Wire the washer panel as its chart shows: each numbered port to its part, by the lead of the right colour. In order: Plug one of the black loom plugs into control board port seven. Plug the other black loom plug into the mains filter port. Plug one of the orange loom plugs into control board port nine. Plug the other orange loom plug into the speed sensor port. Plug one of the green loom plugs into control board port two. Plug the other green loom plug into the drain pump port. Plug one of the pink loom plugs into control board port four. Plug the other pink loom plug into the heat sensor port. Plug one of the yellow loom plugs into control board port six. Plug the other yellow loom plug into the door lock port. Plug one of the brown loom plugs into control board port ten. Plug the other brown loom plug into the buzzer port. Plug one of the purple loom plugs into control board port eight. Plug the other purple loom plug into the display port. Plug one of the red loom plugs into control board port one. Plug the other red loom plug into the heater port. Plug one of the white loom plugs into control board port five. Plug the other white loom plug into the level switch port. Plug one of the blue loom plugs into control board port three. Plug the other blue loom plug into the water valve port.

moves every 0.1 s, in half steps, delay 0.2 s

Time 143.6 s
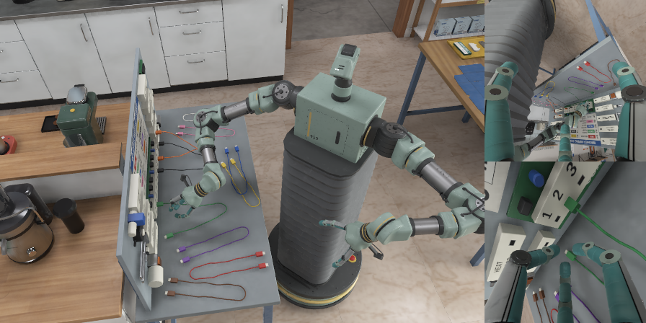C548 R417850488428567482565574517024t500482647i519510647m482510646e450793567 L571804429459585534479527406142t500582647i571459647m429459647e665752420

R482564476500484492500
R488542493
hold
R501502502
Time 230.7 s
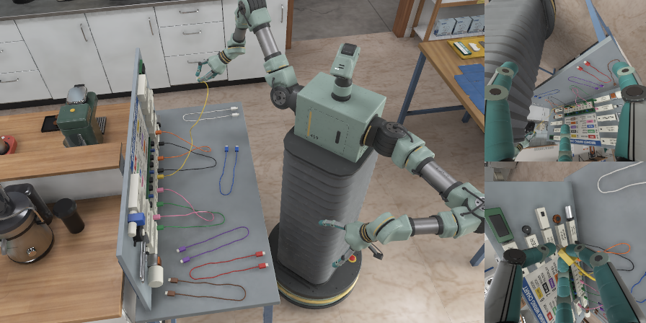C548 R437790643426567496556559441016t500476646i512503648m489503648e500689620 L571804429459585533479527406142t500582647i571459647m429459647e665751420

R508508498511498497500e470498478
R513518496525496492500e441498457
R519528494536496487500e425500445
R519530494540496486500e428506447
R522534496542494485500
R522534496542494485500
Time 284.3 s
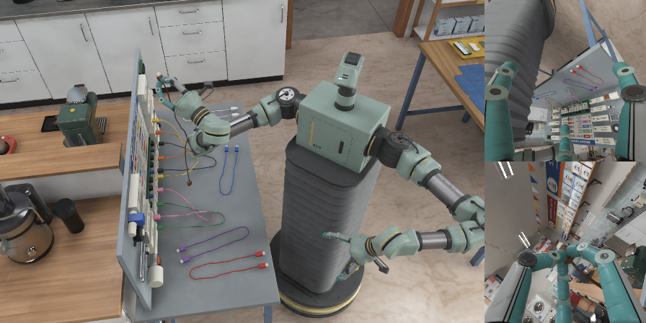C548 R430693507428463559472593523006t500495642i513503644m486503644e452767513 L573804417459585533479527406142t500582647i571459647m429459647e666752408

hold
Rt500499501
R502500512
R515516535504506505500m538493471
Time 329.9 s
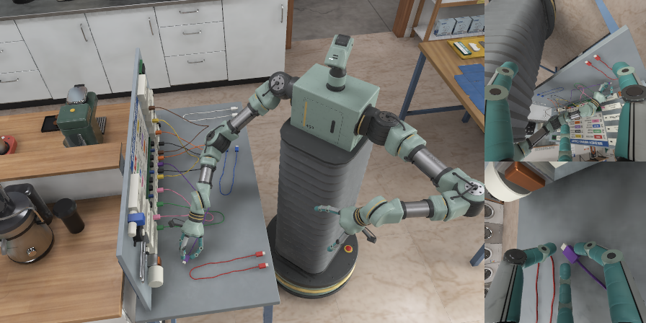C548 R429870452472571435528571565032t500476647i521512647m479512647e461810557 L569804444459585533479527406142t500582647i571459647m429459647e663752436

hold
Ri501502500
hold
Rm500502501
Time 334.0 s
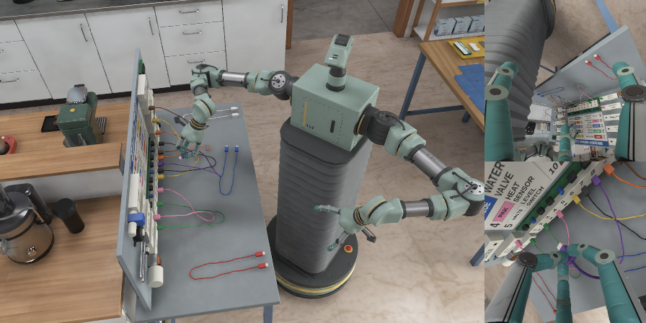C548 R425803540455588485579547540005t500496641i514503644m487503645e447761618 L569804444459585533479527406142t500582647i571459647m429459647e663752436

R461444614495524510500
R459444615496524514500t500506496
R455446614494524516500t500506497i464490472
R454450612493522519500
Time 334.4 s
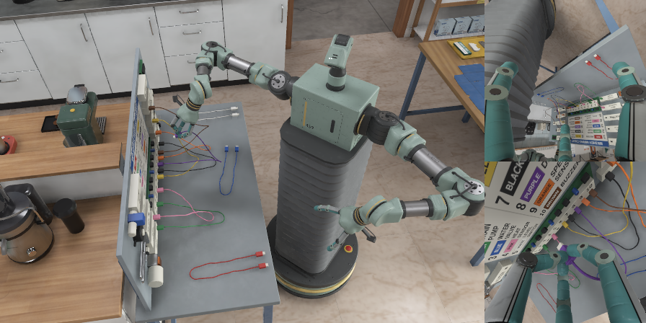C548 R418793560448585490581552527005t500496641i514503644m487503644e459745636 L569804444459585533479527406142t500582647i571459647m429459647e663752436

R450450611492518521500m536490472
R448452612492512523500t500506497e584466564
R446454612493508525500e584486563
R441460610492504528500t500505497e577504556
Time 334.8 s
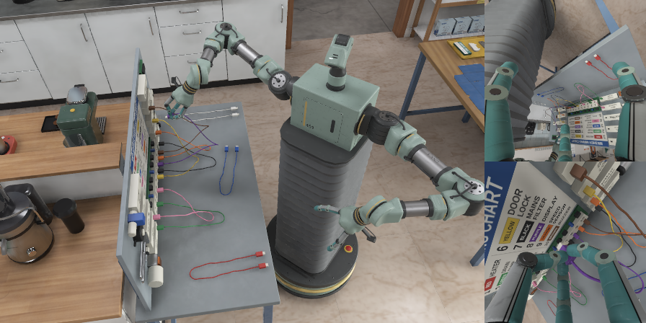C548 R408784580437578493576563515005t500496641i514503644m487503645e474734649 L569804444459585533479527406142t500582647i571459647m429459647e662752436

R436466605492502528500m536491472e564518545
R436480584492502523500
R441492560493500519500t500505498i464491472
R461500531497500511500
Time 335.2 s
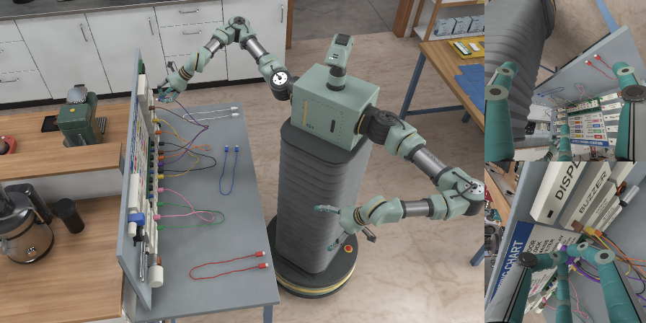C548 R397778599426566490565575510005t500496641i514503644m487503644e486736658 L569804444459585533479527406142t500582647i571459647m429459647e662752436

Rt500504498
hold
hold
R504496501
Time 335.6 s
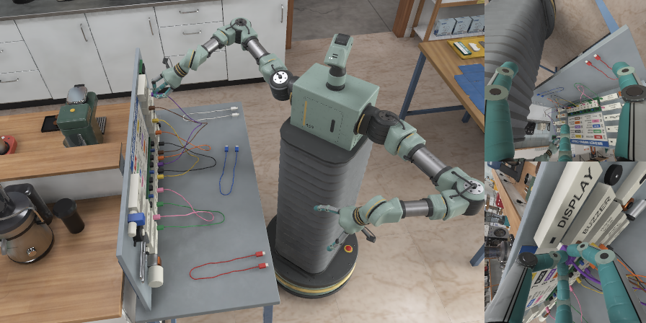C548 R391778603423562489562578509006t500496641i514503644m487503645e487738659 L568804444459585533479527406142t500582647i571459647m429459647e662752436

Rt500504498
hold
Rt500503499
R502496499
hold
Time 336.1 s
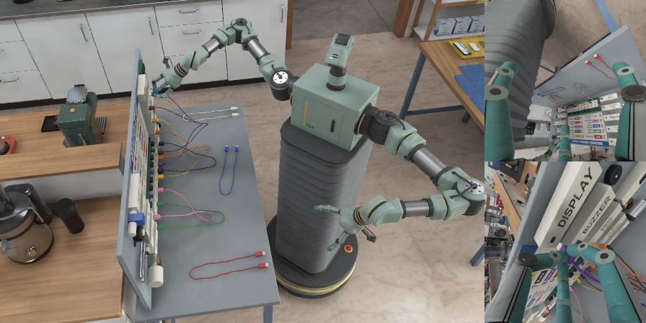C548 R391778603422562489562578509006t500496641i514503644m487503644e487738659 L569804444459585533479527406142t500582647i571459647m429459647e662752436

Rm536491471
hold
Rt500503499
Ri464492472
Rm537492471
Rt500502499
hold
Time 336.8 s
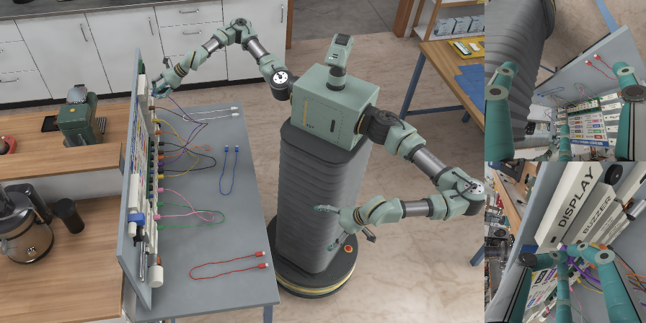C548 R391778602422562489562578509006t500495641i514503644m487503644e487737659 L569804444459585533479527406142t500582647i571459647m429459647e662752436

R500496500498500501500
R491492498498500499500
R485490498498498499500t500502500
R483492499
R485496498t500501500
R487498500
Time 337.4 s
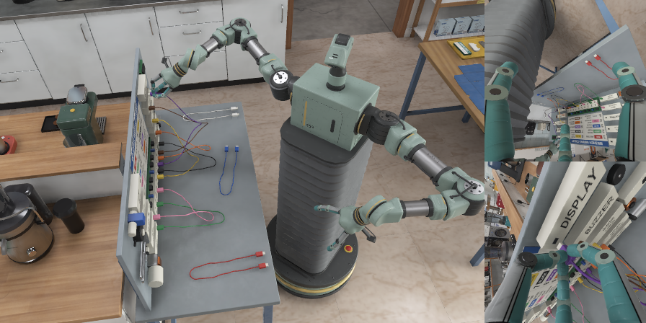C548 R389777602423563488562578508006t500495641i514503644m487503644e485738658 L569804444459585533479527406142t500582647i571459647m429459647e662752436

R487498500
R487496500i463492472
R489496499
Rm537492471
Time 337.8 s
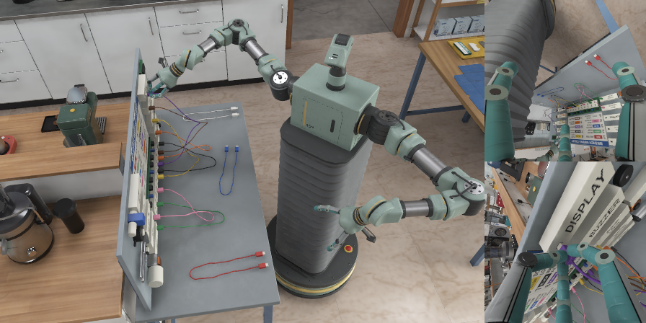C548 R386777602423563488562578508006t500495641i514503644m487503644e483738657 L569804444459585533479527406142t500582647i571459647m429459647e662752436

Rt500500501
hold
hold
R490498501
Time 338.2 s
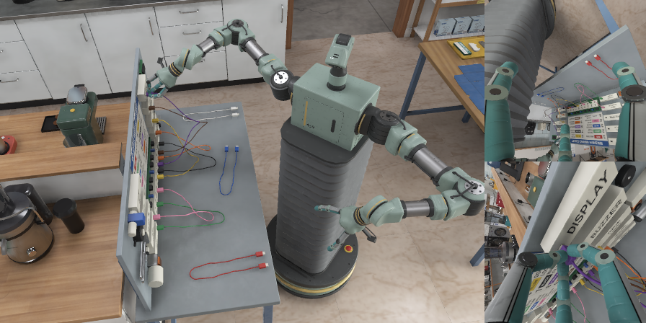C548 R386777601423563488562578508006t500496641i514504644m487504644e482738656 L569804444459585533479527406142t500582647i571459647m429459647e662752435

R485498498t500499501
R481498499i463492471
R479500498
hold
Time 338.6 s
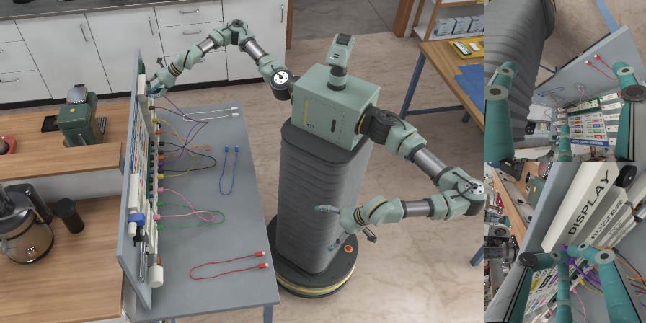C548 R385777601423563488562578508006t500496641i514504644m487504645e482738656 L569804444459585533479527406142t500582647i571459647m429459647e662752435

Rm537491471
R492502500t500514489i469485477m530485477
R501502502
R502502501
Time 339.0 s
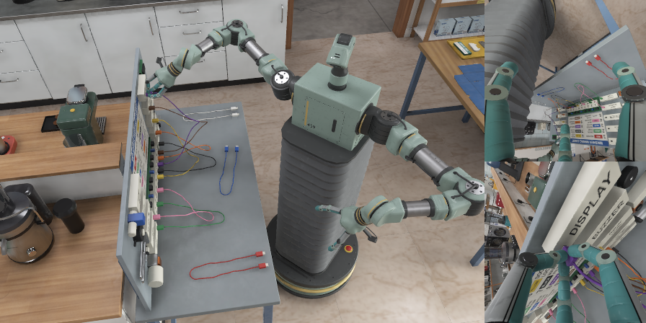C548 R385777601423563488563578508006t500496641i514505644m487505644e481738655 L569804444459585533479527406142t500582647i571459647m429459647e662752435

Rt500511492m531486476
hold
Rm532487476
hold
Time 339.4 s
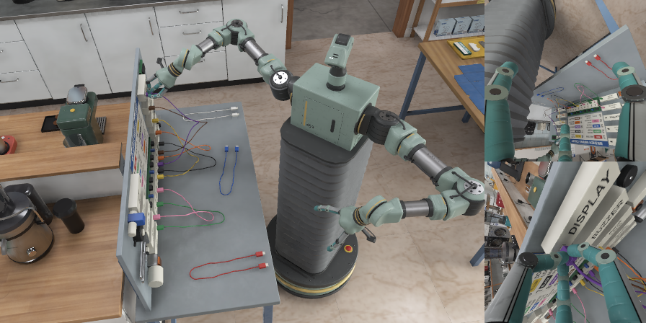C548 R385777601423563488562578508005t500497640i514504644m487504644e482738656 L569804444459585533479527406142t500582647i571459647m429459647e662752435

Ri468487476
R492498500498498501500
R487498500498496501500
R483498499t500510493
R479498498i468487476e486514494
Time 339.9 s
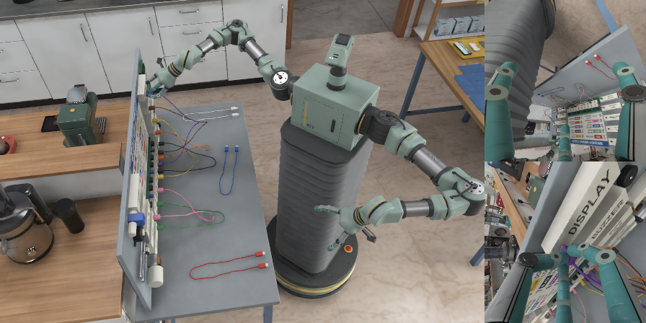C548 R385777601423563487562578508005t500498640i514504644m487504644e482738656 L569804444459585533479527406142t500582647i571459647m429459647e662752435

R477500499m532487476
R477500499t500509494
hold
R485500500t500510493i469486477m531485477
